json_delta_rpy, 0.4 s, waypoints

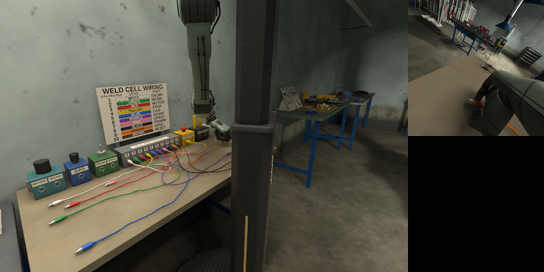R 149 -541 19, -2 -14 -99, -98 21 -1, 0, tips 21 42 127, 25 69 130, 8 54 77, -13 50 68. Base. Camera -198 664 458, 36 -88 -30, -93 -37 -3

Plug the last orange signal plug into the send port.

{"arm": {"position": {"x": 23.9, "y": 6.3, "z": 37.9}, "rotation": {"roll": 0.2, "pitch": -4.4, "yaw": 19.3}, "thumb": {"thumb_x": 3.3, "thumb_y": 13.8, "thumb_z": -6.2}, "index": {"index_x": 2.6, "index_y": -14.1, "index_z": -8.1}, "middle": {"middle_x": 0.0, "middle_y": 0.0, "middle_z": -0.2}, "ring": {"ring_x": 0.0, "ring_y": 1.9, "ring_z": -0.7}}}
